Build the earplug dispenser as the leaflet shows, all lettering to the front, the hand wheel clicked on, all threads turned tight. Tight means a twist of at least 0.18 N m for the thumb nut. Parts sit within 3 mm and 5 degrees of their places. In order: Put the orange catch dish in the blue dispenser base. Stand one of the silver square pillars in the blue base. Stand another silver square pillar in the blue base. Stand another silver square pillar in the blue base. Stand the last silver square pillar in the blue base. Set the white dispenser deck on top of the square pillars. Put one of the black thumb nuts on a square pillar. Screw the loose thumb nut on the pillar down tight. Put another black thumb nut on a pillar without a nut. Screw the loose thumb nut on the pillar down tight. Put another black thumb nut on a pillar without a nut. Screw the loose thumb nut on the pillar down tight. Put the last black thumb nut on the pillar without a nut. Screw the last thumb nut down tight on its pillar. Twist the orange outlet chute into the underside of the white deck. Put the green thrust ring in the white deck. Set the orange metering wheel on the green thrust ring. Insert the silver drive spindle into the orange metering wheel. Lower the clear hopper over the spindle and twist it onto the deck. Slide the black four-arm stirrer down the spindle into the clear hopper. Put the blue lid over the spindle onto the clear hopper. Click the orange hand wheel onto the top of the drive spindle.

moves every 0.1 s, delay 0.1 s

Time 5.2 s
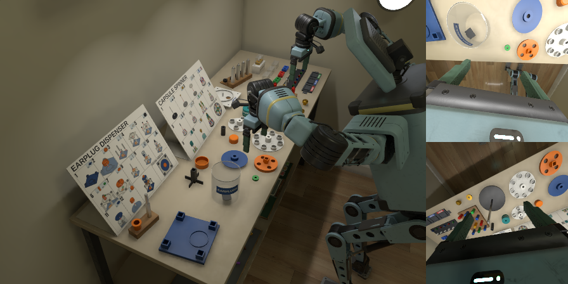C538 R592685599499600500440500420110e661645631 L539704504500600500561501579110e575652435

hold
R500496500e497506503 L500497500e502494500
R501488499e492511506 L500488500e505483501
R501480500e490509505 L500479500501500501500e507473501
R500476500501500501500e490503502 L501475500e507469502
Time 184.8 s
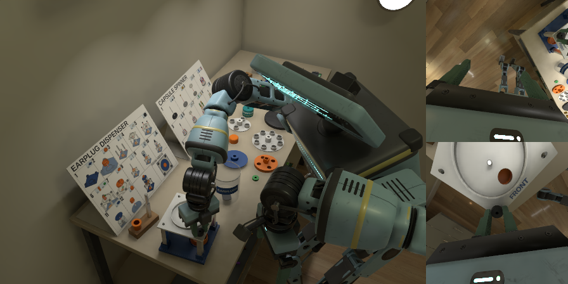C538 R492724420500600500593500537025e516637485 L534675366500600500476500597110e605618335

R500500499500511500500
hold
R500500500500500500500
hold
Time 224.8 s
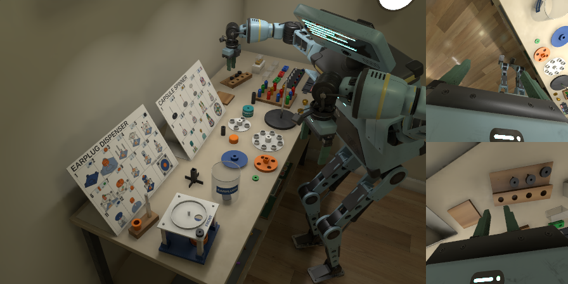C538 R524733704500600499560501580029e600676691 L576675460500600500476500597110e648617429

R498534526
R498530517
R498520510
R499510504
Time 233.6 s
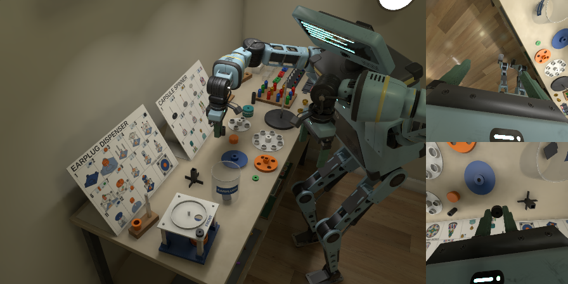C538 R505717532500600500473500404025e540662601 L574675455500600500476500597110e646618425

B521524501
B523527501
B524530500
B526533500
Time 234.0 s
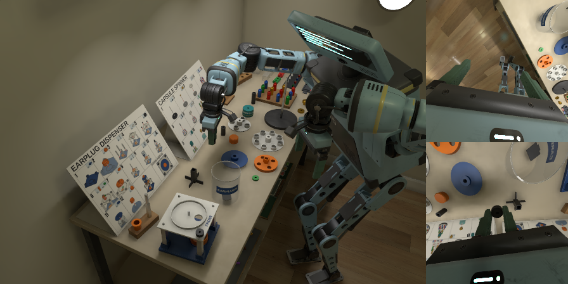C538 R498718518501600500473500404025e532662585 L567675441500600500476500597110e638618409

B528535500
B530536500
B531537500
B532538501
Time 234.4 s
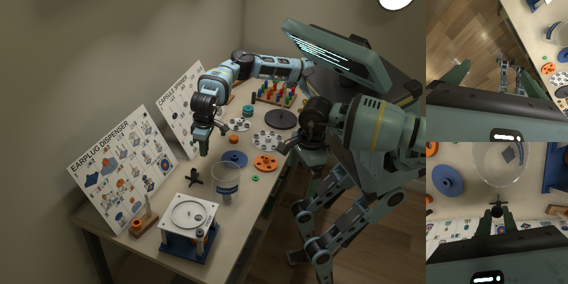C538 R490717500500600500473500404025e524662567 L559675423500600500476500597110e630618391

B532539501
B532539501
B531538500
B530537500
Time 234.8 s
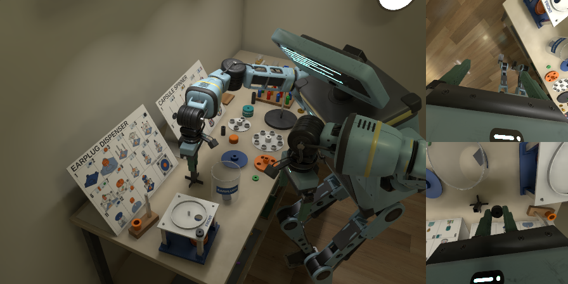C538 R481717480500600500473500404025e514662547 L550675403500600500476500597110e621618371

B529535500
B528534501
B526532501
B524529500
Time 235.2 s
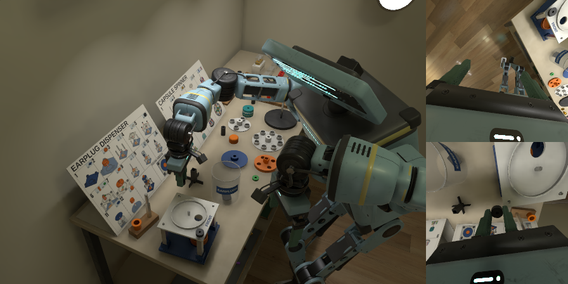C538 R474717464501600500473500404025e508662533 L543675388500600500476500597110e615618357

B522526500
B519523500
B517520500
B514517500
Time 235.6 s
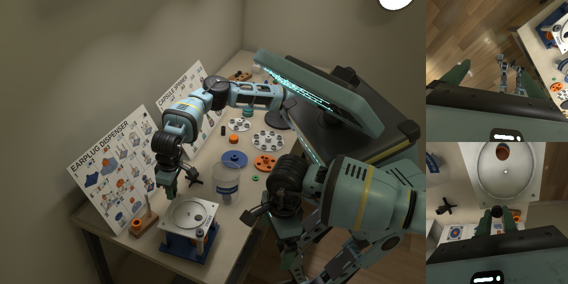C538 R467718449501600500473500404025e501662517 L536675372500600500476500597110e607618341

B510513500
B507508500
B504504500
hold
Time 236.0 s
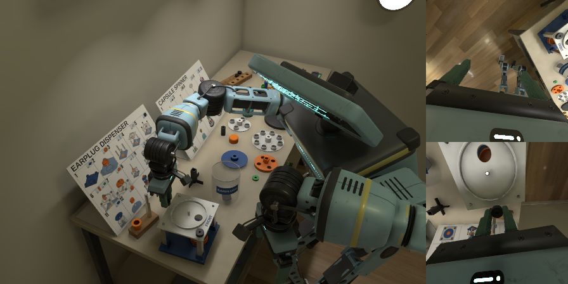C538 R464717443501600500473500404025e498662512 L533675366500600500476500597110e605618336

hold
hold
hold
hold
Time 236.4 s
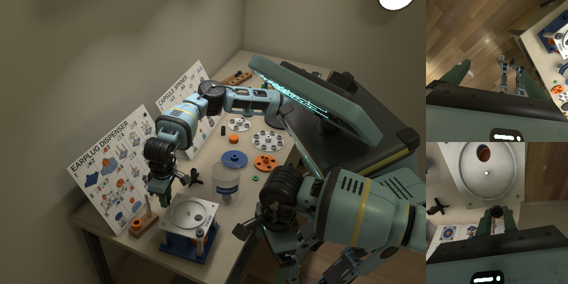C538 R464717443500600500473500404025e498662512 L533675367500600500476500597110e605618337

R499500495500497500500
R499499490500494500500
R499498483500489500500
R498498478500486500500
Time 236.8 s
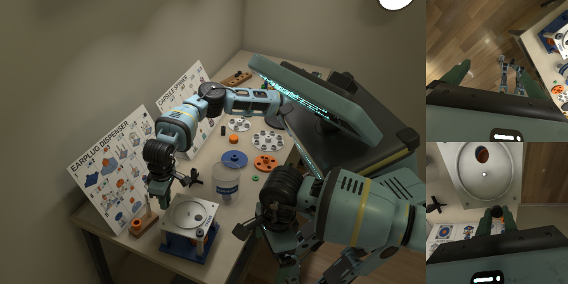C538 R464717440501600500479500402025e499662510 L533675367500600500476500597110e605618337

R497498477500486501500
R497498480500488501500
R498498485500491500500
R499499490500494500500
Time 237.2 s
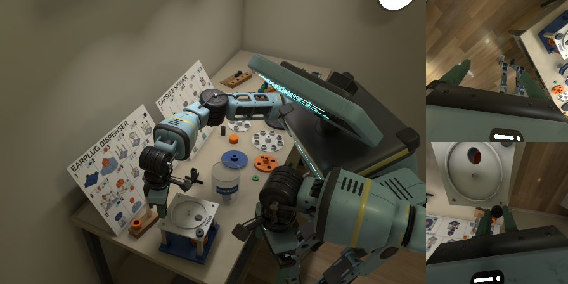C538 R463716431500600500500500400025e501663497 L533675367500600500476500597110e605618337

hold
R500500499
hold
hold
R500507500499500500500
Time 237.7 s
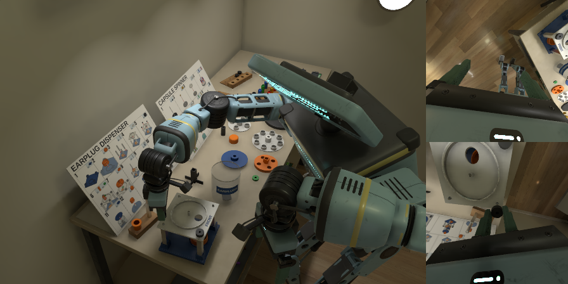C538 R463716430500600500502500400025e501663496 L533675367500600500476500597110e605618337

R499514500
R499517500
R500513500
R500507500
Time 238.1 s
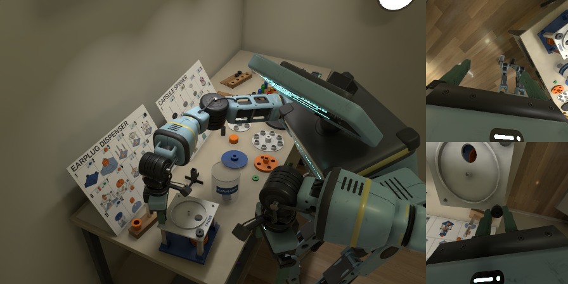C538 R462721430500600499502499400025e501666497 L533675367500600500476500597110e605618337

hold
R500501500
hold
hold
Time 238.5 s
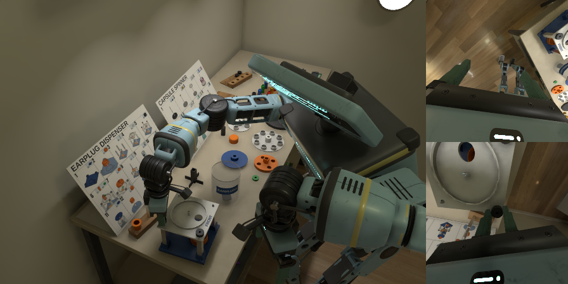C538 R462723430500600499502499400025e500667497 L533675367500600500476500597110e605618337

hold
R500501500
R500503500500500501500
R501505501
R500504501
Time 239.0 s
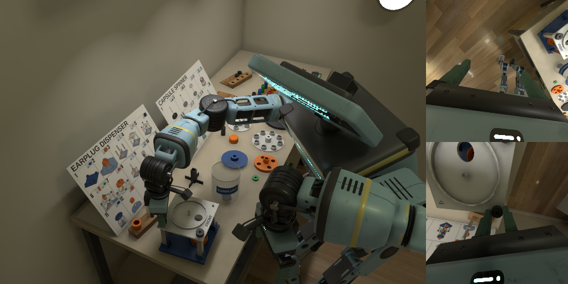C538 R462724429499600500503500400025e500667497 L533675367500600500476500597110e605618337

R500500500
hold
hold
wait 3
R500500500499522500500
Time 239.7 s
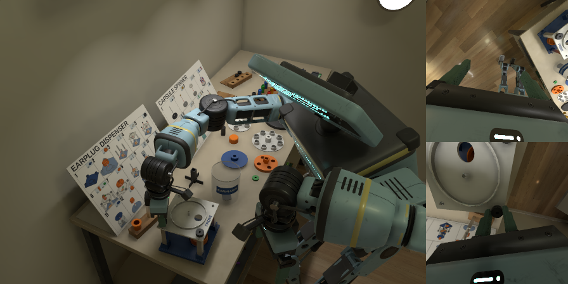C538 R463724430499600500502500400025e500667497 L533675367500600500476500597110e605618337

R500500500499544500500
R500500500500553499500
R500500500500554499500
R500500500500555500500
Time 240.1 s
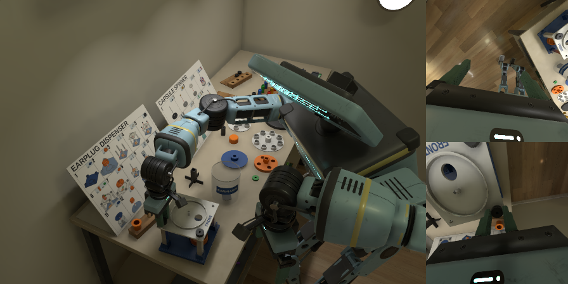C538 R463724430499600499453499412025e500667497 L533675367500600500476500597110e605618337

R500500500500554500500
R500500500500554500500
R500500500500554500500
R500500500500554500500e501494499
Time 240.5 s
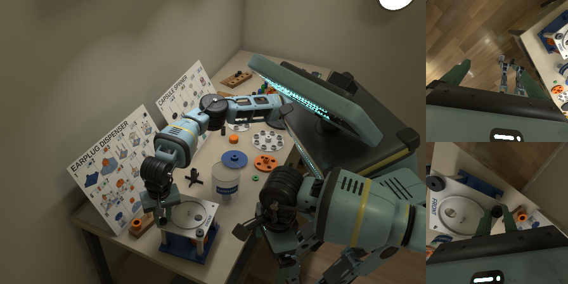C538 R462724430499600499401499483025e500666497 L533675367500600500476500597110e605618337

R500500500500554500500
R500500500500555500500
R500500500500555500500
R500500500500554500500
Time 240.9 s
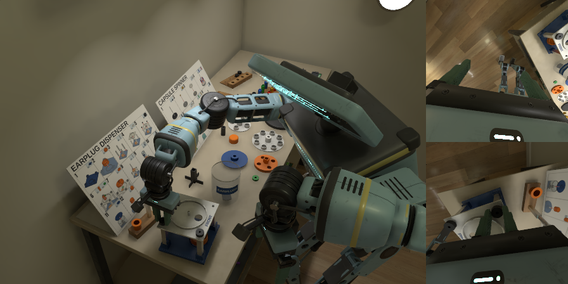C538 R462724430499600499414500552025e501664497 L533675367500600500476500597110e605618337

R501500500500554499500
R501500500500554499500
R501500500500554500500
R500500500500554500500
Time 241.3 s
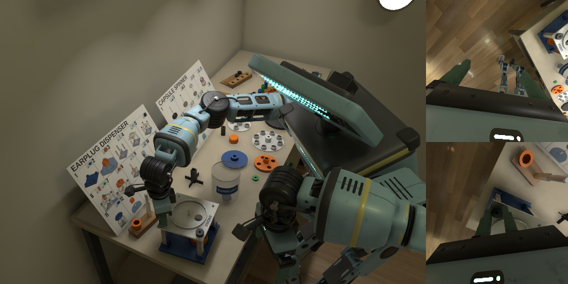C538 R462724430500600500488500599025e501663497 L533675367500600500476500597110e605618337

R500500500500554499500e502494499
R500500500500555499500
R500500500500554500500
R500500500500554500500
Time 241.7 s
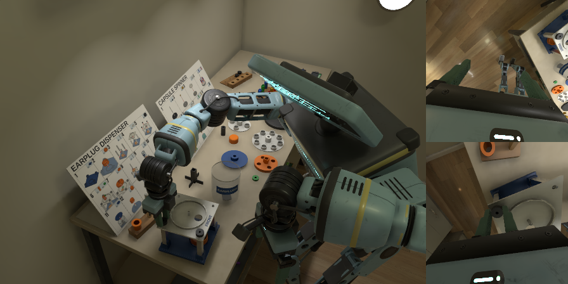C538 R462724430500600499564501577025e501661496 L533675367500600500476500597110e605618337

R500500500500555499500
R500500500500554499500
R500500500500550500510
R501500500500532500509
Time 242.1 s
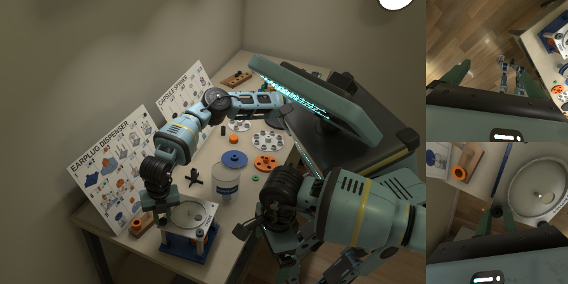C538 R462724430500600499600500508025e502659496 L533675367500600500476500597110e605618337

hold
R500500500500502499500
R500500500500497500500
R500500500500478500500
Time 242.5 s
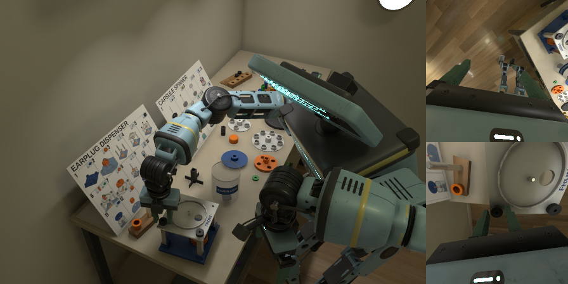C538 R462724430500600499599500488034e502659496 L533675367500600500476500597110e605618337

R500500500500458500500
R500500500500448500500
R499500500500447500500
R499501500500447500500
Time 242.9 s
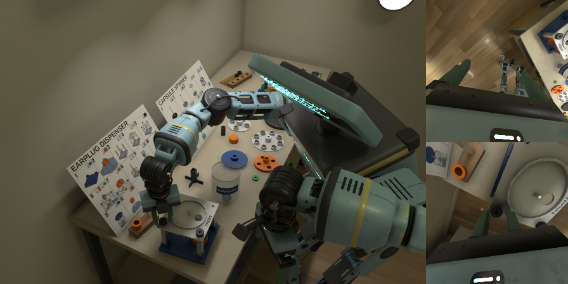C538 R463724430500600499592500539034e502660496 L533675367500600500476500597110e605618337

R500501500500447500500
R500500500500447501500
R500500500500447501500e500500501
R500500500500446500500
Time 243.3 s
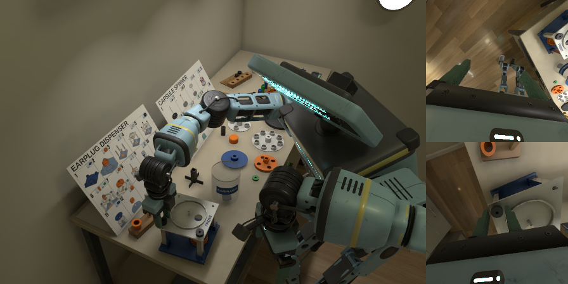C538 R462724430500600500537500593034e501663496 L533675367500600500476500597110e605618337

R500500500500447500500
R500501500500447500500
R500500500500447500500
R500500500500447500500
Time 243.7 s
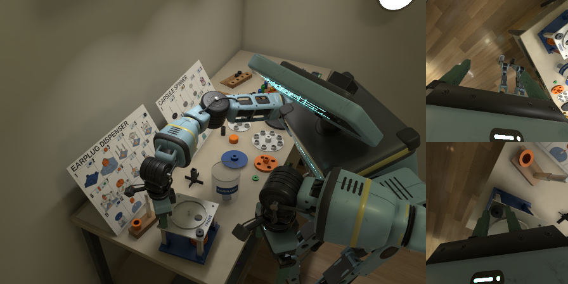C538 R462724430500600500459500591034e501664496 L533675367500600500476500597110e605618337

R500500500500447500500
R500500500500447500500
R500500500500447500500
R500500500500447500500
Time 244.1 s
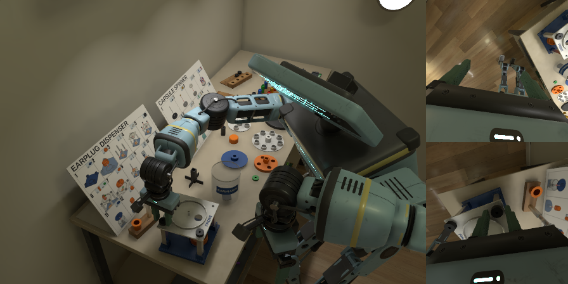C538 R462724430500600500406500535034e501665497 L533675367500600500476500597110e605618337

R500500500500446500500
R500500500500447500500
R500501500500447500500
R500500500500447500500
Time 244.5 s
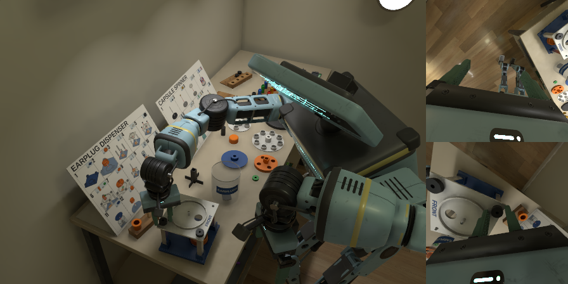C538 R462724430499600500414499449034e500667497 L533675367500600500476500597110e605618337

R500500500500447500500e500499501
R499500500500447500500
R499500500500447500500
R500500500500447500500
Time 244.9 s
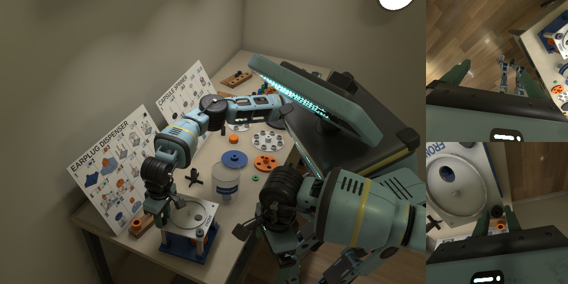C538 R462724430499600499467499406034e500667497 L533675367500600500476500597110e605618337

R500500500500447500500
R500500500500447500500
R500500500500450500500
R500501500500469500500
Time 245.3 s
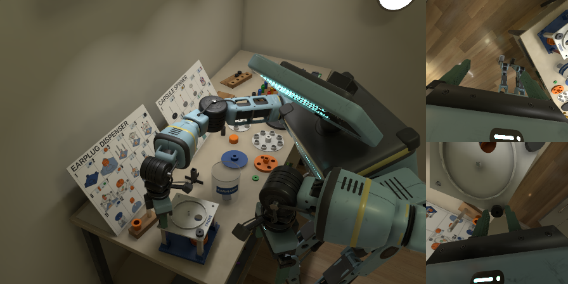C538 R462724430499600499552499415034e500669498 L533675367500600500476500597110e605618337

R500501500500489500500
hold
R500500500500500500480
hold
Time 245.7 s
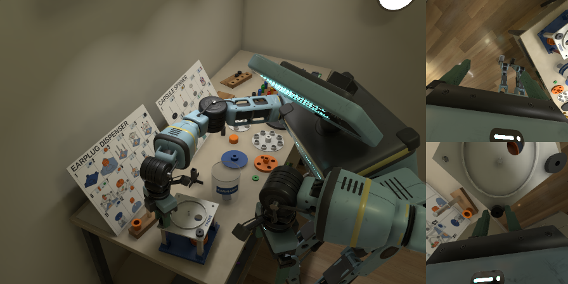C538 R462724430500600499567499426034e500669498 L533675367500600500476500597110e605618337

hold
hold
hold
hold
R500500500500522500500
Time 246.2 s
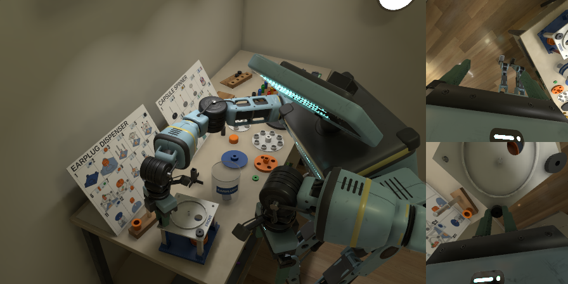C538 R462724430500600499567499426024e500669498 L533675367500600500476500597110e605618337

R500500500500544500500
R500500500500552500500
R500500500500553500500e501494500
R500500500500554499500
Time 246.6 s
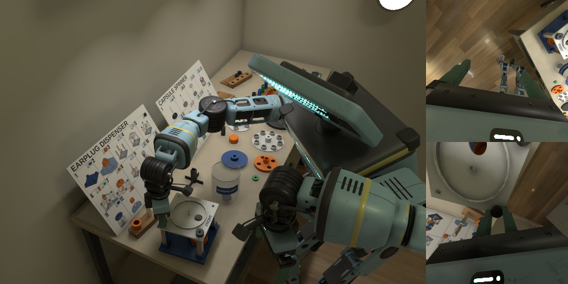C538 R462724430499600499512499401024e500669498 L533675367500600500476500597110e605618337

R500500500500553499500
R500500500500553500500
R500500500500553500500
R500500500500553500500
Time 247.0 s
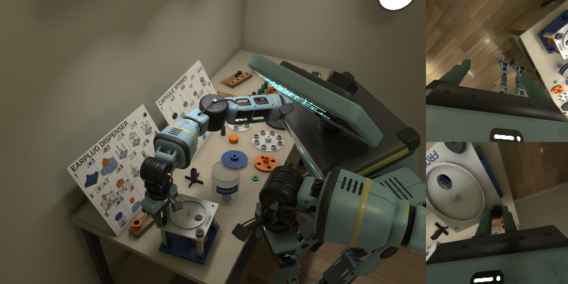C538 R462724430499600500430499428024e500667497 L533675367500600500476500597110e605618337

R500500500500553500500
R500500500500553500500
R500500500500553500500
R500500500500554500500
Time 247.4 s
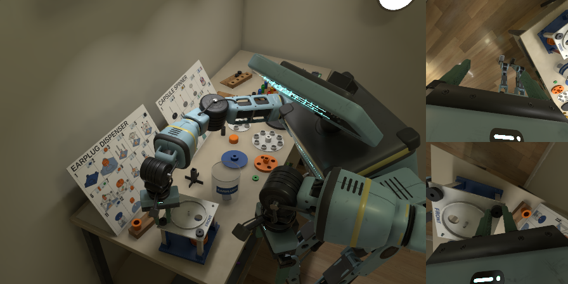C538 R462725430500600500401500489024e500666497 L533675367500600500476500597110e605618337

R500500500500554500500
R500500500500553500500e501495500
R500500500500553500500
R500500499500553500500
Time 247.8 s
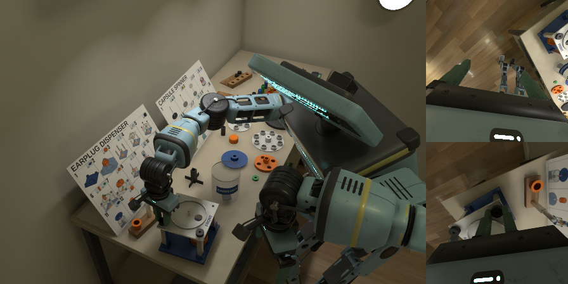C538 R462725430500600500423500564024e501665496 L533675367500600500476500597110e605618337

R500500499500553500500
R500500500500553500500
R500499500500553501500
R500499500500553501500
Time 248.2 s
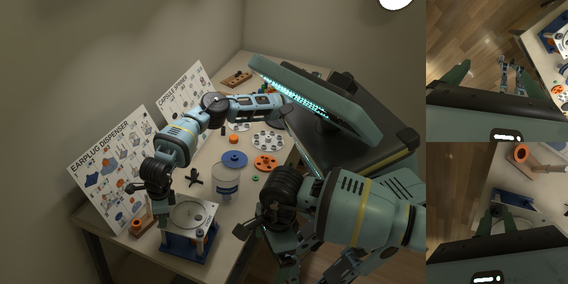C538 R462725430500600500491500600024e501664496 L533675367500600500476500597110e605618337

R499500500500554500500e502493499
R499500500500554500500
R500500500500553500500
R500499500500553500500
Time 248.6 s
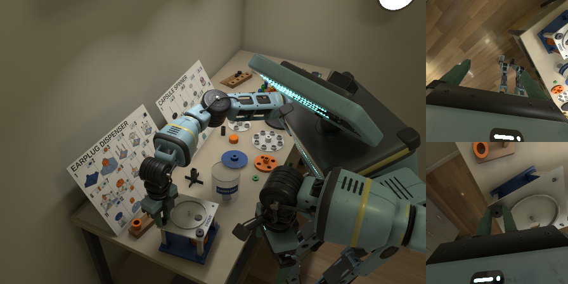C538 R462725430500600500565500576024e501662496 L533675367500600500476500597110e605617337

R500499500500553500500
R500499500500553500500
R500499500500550500510
R500499500500531500500
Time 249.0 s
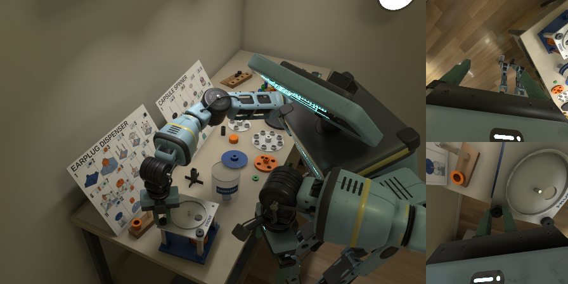C538 R462725430500600499600500499026e502660496 L533675367500600500476500597110e605618337

R500499500500511500500
hold
R499501500500496500500
R500501500500478500500
